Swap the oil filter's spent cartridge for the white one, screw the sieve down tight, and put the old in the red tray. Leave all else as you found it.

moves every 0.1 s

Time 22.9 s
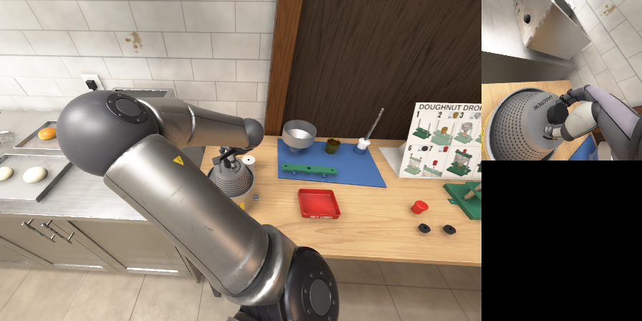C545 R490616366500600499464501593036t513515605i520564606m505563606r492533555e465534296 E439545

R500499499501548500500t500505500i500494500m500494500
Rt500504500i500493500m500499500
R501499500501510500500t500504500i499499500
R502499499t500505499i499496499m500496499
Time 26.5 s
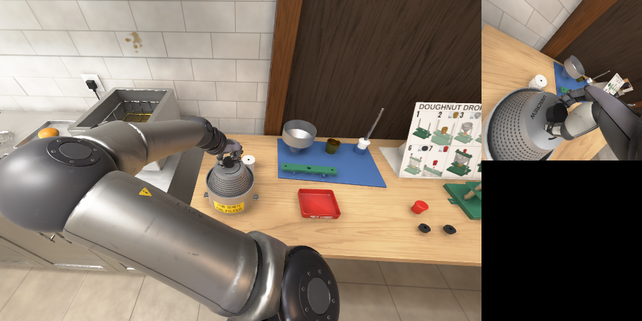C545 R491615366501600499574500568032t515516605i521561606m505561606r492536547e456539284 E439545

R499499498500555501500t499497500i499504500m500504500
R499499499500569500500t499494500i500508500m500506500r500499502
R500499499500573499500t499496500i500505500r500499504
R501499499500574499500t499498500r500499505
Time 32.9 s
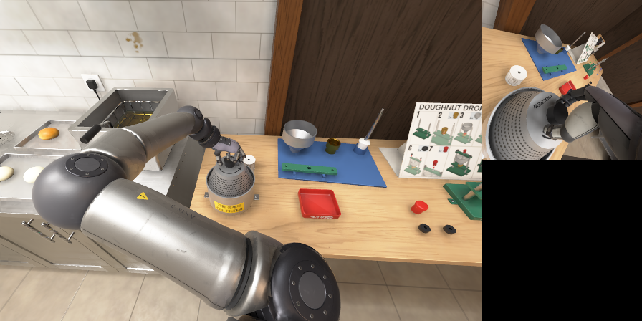C545 R491615366499600499598501519040t514512604i519565606m505565605r492535547e453550290 E439545

R501499499500575499500t499499500r500499504
R501499498500575499500r500499505
R501499498500574500500i500499500
R501499497500574500500r500500504
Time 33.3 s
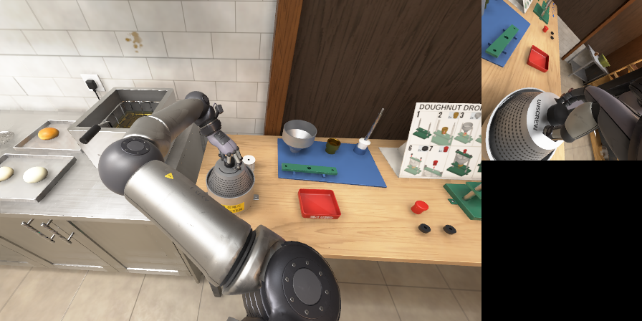C545 R491615366500600501573500431044t513511604i520568605m505567605r492534554e458558307 E439545

R501498497500574501500r500500502e537496544
R501498498499575501500e544481538
R500498498499575501500e551464531
R500498498499575501500e549460521
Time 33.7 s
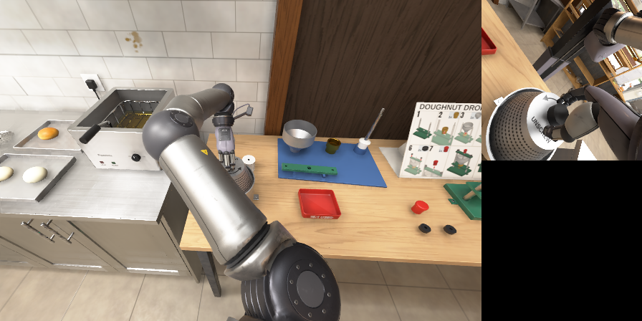C545 R491615366500600501497501400043t513511604i520567605m505567605r492534555e471554319 E439545

R499499498499574500500e542462511
R499499497499575500500
R499499498499575500500
R500499498500575500500
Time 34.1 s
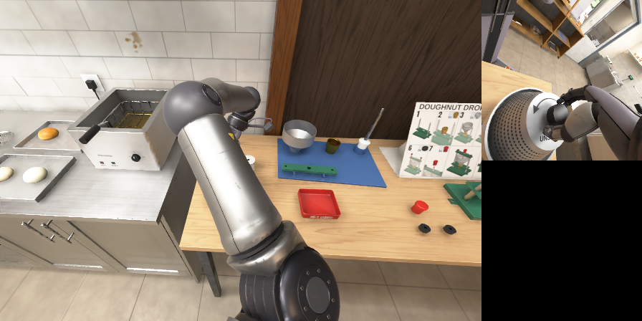C545 R490615366500600500424500435043t513511604i520567605m505567605r492534555e481543321 E439545

R500498499500574500500e497477481
R500498499500574500500
R500498499500574500500
R500499499500574500500
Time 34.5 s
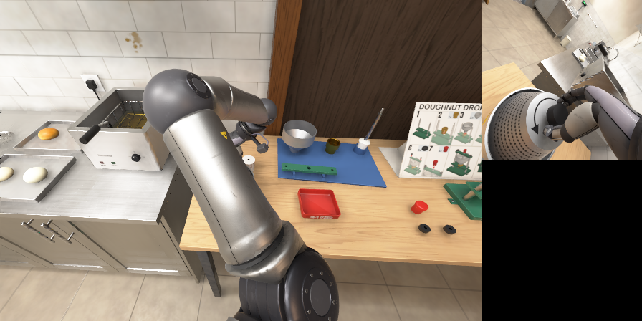C545 R490615366500600500400500503043t513511604i520567605m505567605r492534555e479536314 E439545

R500499499500574500500t500504500i500496500m500496500
R500499499500574500500t500505500i500495500m500495500
R500499498500570500500t500505500
R501499498500551500500t500504500i500496500m500495500
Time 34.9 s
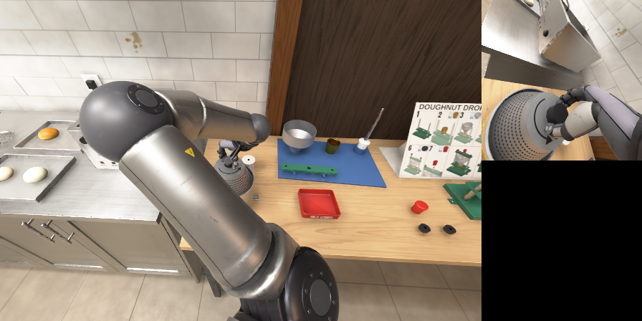C545 R490615366500600500442501581034t513516604i520563605m505562605r492534555e468534301 E439545

Rt500504500i500496500m500495500
Rt500504500i500496500m499500500
R501500499500503500500t500499500i500501500m500499500
R501499499t500506499i500498500m500497499r500500499
